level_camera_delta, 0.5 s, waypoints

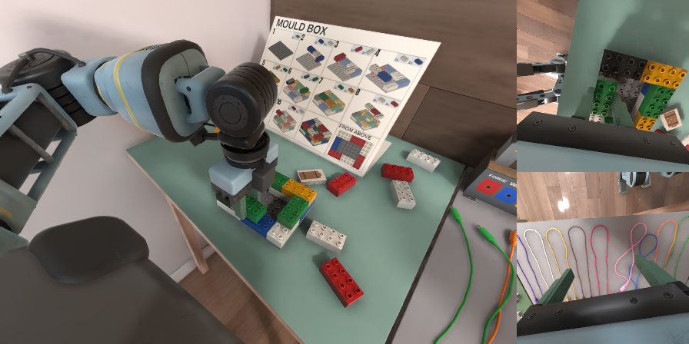R 465 223 -113, 1 100 -1, -82 1 57, 110. L -20 330 253, -1 100 0, 61 0 79, 31. Base. Head 35 44. Camera 379, 0 69 72, 100 0 0

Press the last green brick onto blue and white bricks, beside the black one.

R500500500 L493503506500499500469 B500500500
